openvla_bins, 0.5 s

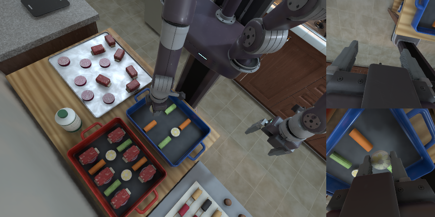R -37 1 748, -16 40 90, -21 -91 37, 41. L 351 117 610, -15 41 90, -68 -70 21, 94. Base. Camera 774, 15 -41 -90

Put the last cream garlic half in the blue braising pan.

145 152 174 128 127 126 102 128 128 128 128 128 128 255 128 128 128
